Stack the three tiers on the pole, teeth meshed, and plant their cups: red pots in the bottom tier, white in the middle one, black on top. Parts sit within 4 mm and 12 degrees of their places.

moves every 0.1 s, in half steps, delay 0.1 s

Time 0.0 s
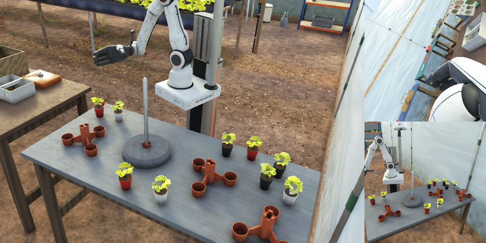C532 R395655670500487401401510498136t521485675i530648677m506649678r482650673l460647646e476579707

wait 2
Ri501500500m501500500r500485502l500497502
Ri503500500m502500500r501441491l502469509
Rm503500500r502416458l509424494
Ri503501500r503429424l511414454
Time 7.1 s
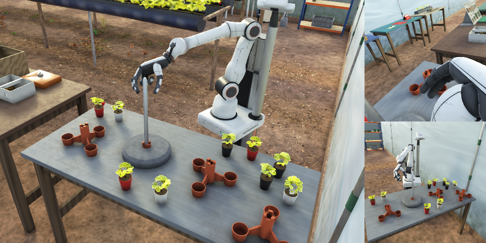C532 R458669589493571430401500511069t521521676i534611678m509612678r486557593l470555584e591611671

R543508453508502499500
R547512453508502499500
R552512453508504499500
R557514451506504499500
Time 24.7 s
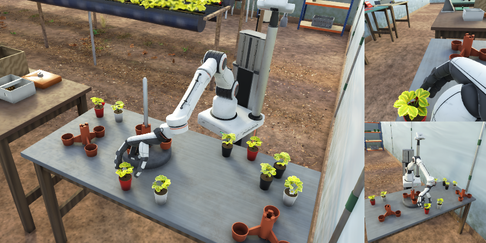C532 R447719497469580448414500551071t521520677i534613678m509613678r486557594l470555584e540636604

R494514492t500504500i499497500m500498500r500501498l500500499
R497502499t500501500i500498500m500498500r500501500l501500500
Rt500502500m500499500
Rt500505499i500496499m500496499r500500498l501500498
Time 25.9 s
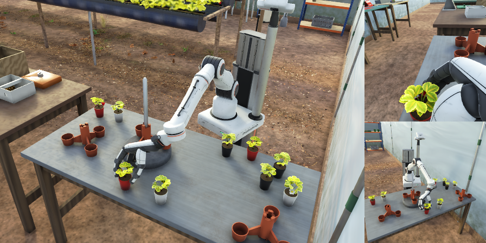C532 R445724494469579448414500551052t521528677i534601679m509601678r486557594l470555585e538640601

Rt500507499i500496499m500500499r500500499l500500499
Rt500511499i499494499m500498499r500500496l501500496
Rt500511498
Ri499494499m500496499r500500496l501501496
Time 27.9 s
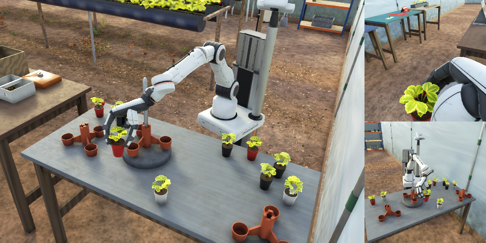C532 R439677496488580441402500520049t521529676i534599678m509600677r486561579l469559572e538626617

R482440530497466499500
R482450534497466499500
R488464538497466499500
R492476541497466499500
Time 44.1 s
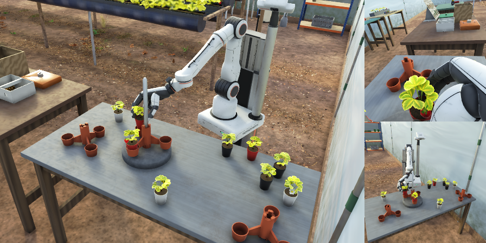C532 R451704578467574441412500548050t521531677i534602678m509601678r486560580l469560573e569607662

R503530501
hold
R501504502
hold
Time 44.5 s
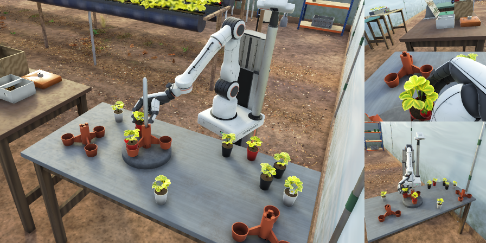C532 R451709578467574441412500548050t521531677i534602678m509601678r486560580l469560573e567608660

hold
R500498500t502507499i499497499m500497499r500501499
Rt501502500i500499500m500499500
Rt500499500i500501500m500501500r500499500
Rt499499500i500501500r500499500
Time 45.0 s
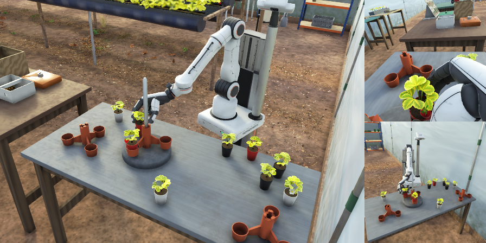C532 R451709578467574441413500548050t522530677i534602678m509602678r486561579l469560573e567608660

Rt499498500i500502500m500502500
Rt500498500i500503500m500503500
Rt500495500i500505500m500505500r500500502l500499502
Rt500497500r500499502l500500504
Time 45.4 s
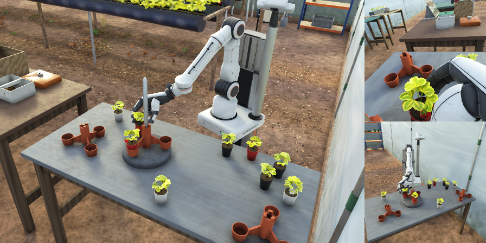C532 R451709578467574441413500548055t521528677i534604678m509604678r486560580l469560573e567608660

Rr500498508l500498505
Rl501497508
hold
Rr500500503l501499503
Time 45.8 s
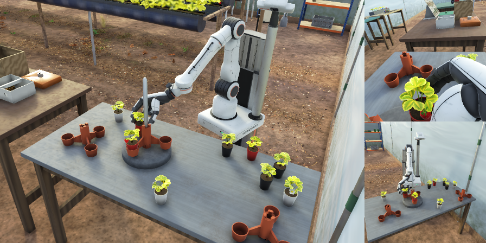C532 R451709578467574441413500548062t521525677i534608678m509608678r486557587l469557579e567608660

Rr500500503l501500502
Rr500500503l501500502
Rr500500503
R502498504t500498500i500502500m500502500r500500503l500499502
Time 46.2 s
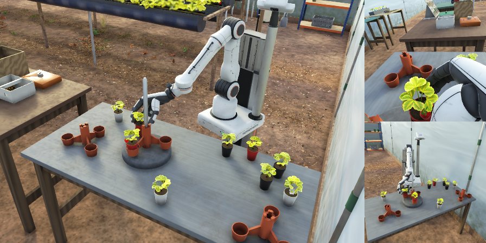C532 R451709578467574441413500548062t521525677i534608678m509608678r486557591l470556583e567608660

R511486519t500496500i500504500m500504500
R521474537
R535462550502502499500
R550458550502504499500t500498500i500502500m500501500
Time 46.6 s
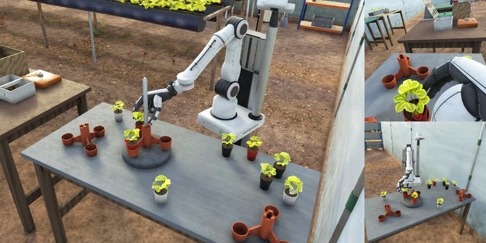C532 R455705584467574441413500549069t521522677i534612678m509612678r486557593l469555585e571608664

R576468528504508498500t500494500i500505500m500505500
R598484500507510495500i500505500
R606496477508510494500
R608502468508508494500
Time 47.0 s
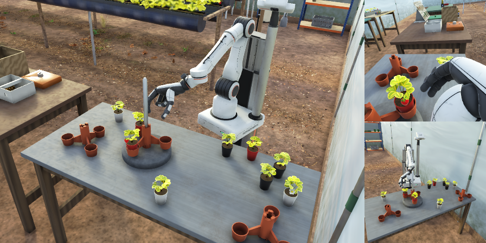C532 R472699588463576446417499555079t521516677i534616678m509616678r486557594l469555585e584610679

R608504463506504493500
R606504462504498494500
R607502464504496494500
R608500468504494494500
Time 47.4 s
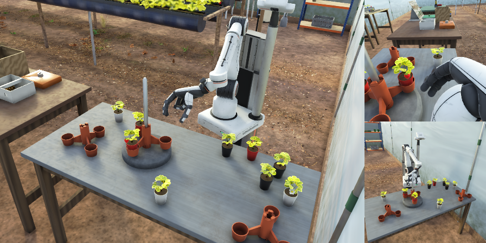C532 R496700581463578450419499558080t521516677i534617678m509617678r486557594l469555585e577611687

R607500470502492495500
R607500475502490495500
R608498477502488495500
R611496479501486497500
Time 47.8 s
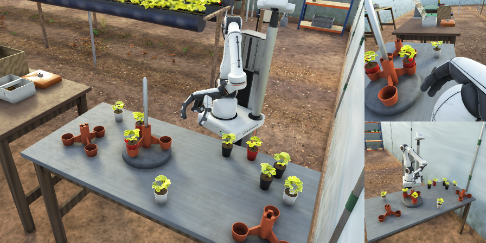C532 R523699575467580450416499554080t521516677i534617678m509617678r486557594l469555585e567611686

R608496483501486497500
R611496484500484496500
R612498486498484496500
R610498491498484496500
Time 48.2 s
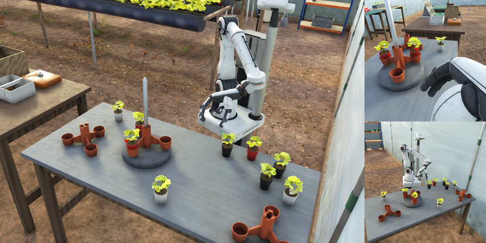C532 R547699571471580447411499546080t521516677i534617678m509617678r486557594l469555585e561610681

R610498491501482497500
R610498493501482497500
R610500493498484496500
R609502494498484496500
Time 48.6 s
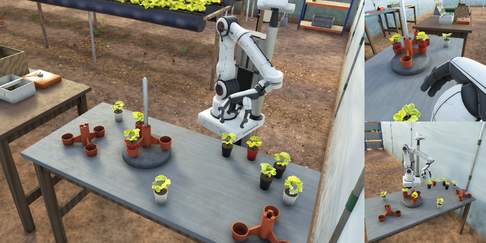C532 R569698570477580444407499537080t521516677i534617678m509617678r486557594l469555585e560609674

R608508492499484498500
R599512491499486498500
R576514488499488498500
R549516487
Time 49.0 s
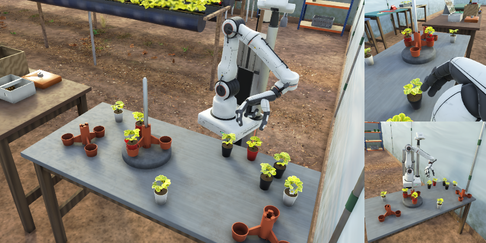C532 R593701568482579441404498527080t521516677i534617678m509617678r486557594l469555585e569607662

R522510490500496496500
hold
hold
hold
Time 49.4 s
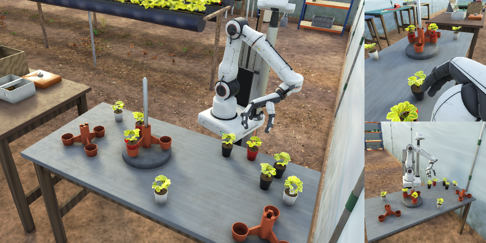C532 R596702566484579441403500526080t521516677i534617678m509617678r486557594l469555585e571608660

R498520495
R494540487
R493554479
R491560474t500504500i500497500m500497500
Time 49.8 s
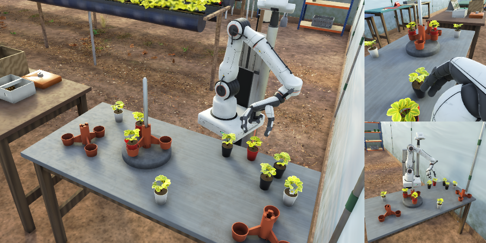C532 R596708564484579441403500526080t521516677i534617678m509617678r486557594l469555585e573608658

R488560468t500506500i500495500m500495500
R489556465i500495500m500495500
R490548467t500505500i500495500m500495500
R491536475t500501500i500499500m500499500
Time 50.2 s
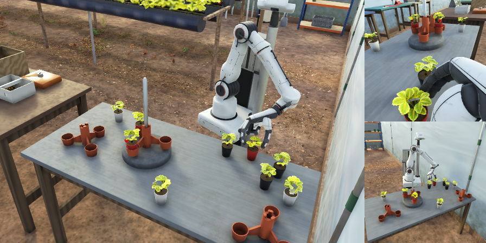C532 R594721557484579441403500526070t521521677i534612678m509612678r486557594l469555585e581609649

R494518487t500505499i500497500m500497499r500500498l501501498
Rt500499500i500499500m500499500r500500501l501500500
Rt500503500i500497500m500497500r500500499l501500499
Rt500499500i500499500m500500501r500500501l500500501
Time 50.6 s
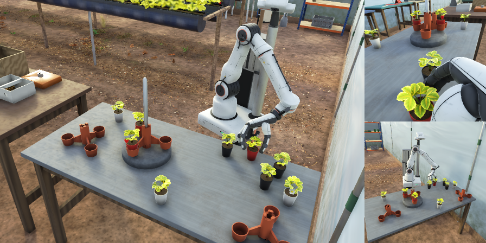C532 R593725554484579441403500526065t521523677i534609678m509609678r486557593l470555584e584610645

Rt500502500i500497500m500498500
Rt500505500i500495500m500495500
Ri500495500
Rt500504500i500495500m500495500
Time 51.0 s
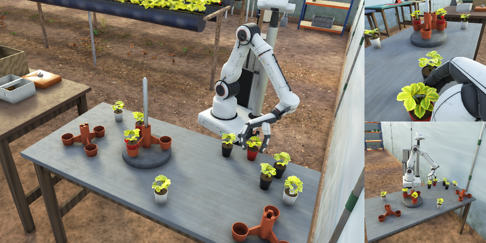C532 R593725554485579441403500525057t521527677i534605678m509605678r486557594l470556585e584610645

Rt500504500i500495500m500495500
Rt500504500i500495500m500495500
Rt500500499i500499500m500499500
Rt500504499i500499499m500499499r500500499l500500499
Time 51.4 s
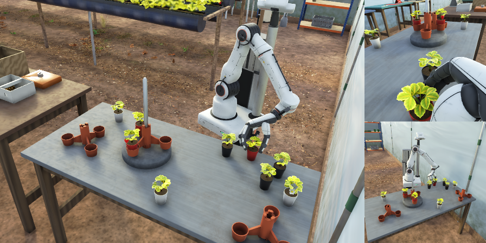C532 R593725554485579441403500525051t521529677i534601678m509601678r486557594l470556585e584610645

Rt501508498i499497499m500497498r500500496l501500496
Rt501510499
Rm500496499r500500496l501501496
Rr500500496l501501496
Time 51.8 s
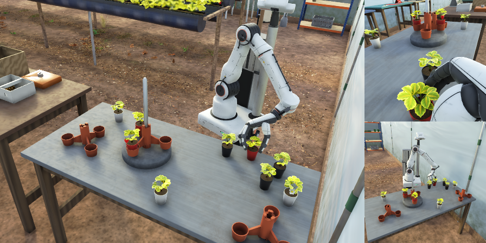C532 R593725554485579441403500525050t521530676i533601678m509601678r486557590l470556581e584610645

Ri500496499r500500496
Rt500507499r500501496l500501497
Rr499501496l500501497
R498496501
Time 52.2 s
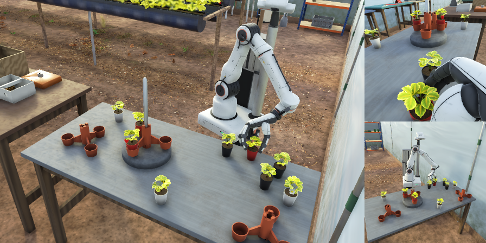C532 R593725554485579441403500525050t521530676i534601678m509601678r486558584l470557577e584610645

R498478501r499501496l500501497
R498456501
R495432498t501508499r500502497l500501497
R488414492
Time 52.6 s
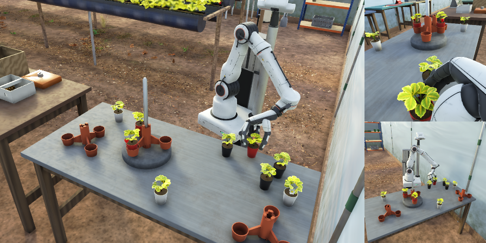C532 R593718554485579441403500525050t521530676i534601678m509601678r486558581l469559574e581610648

R473404488500504500500
R459408485500506500500i499496500r499502499
R444412481498508501500
R430424481499510503500
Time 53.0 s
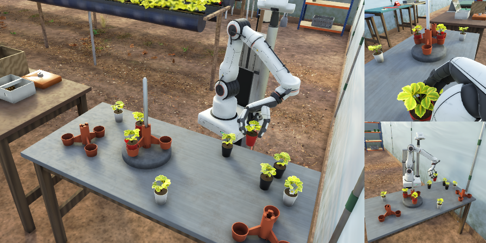C532 R584696551484580442404501528050t521530676i534601678m509601678r485561579l469559572e571608659

R417440484499510503500
R407454488498510501500
R401468493496512502500
R395480496497512503500
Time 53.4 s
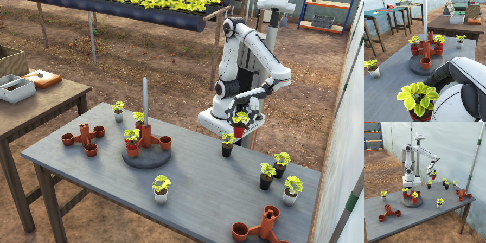C532 R568686548480580443406501534050t521530676i534601678m509601678r485561579l469559572e568608664

R393492499499510503500
R392500504499510503500
R394508507499510503500
R396512511499510503500
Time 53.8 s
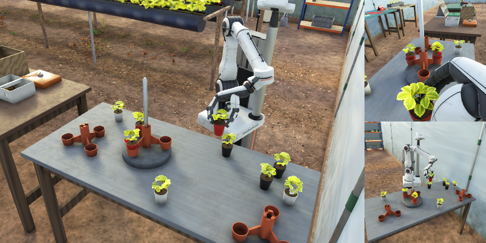C532 R541685548476580445409501541050t521530676i534601678m509601678r485561579l469559572e567608670

R396516513499512503500
R396518513499512503500
R396522513499510503500
R395522514501510502500
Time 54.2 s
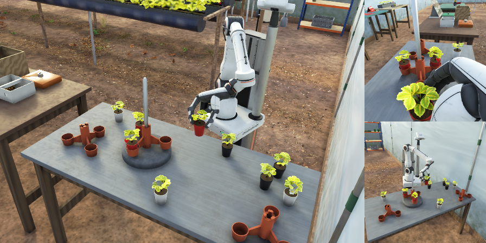C532 R521688550472580446411501547050t521530676i534601678m509601678r485561579l469559572e568608671

R395524514501510502500
R396524513499510503500
R403522512499510503500
R410520509499510503500
